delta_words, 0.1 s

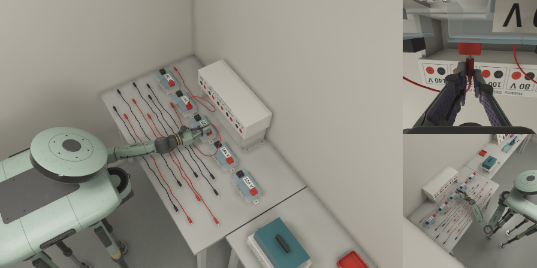R 22 1562 1121, 90 0 43, -43 1 90, 10. Base. Camera 1669, 0 82 57, 100 0 0

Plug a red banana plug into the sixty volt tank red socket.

R down 14 tipaway 0 close 10 B500500500
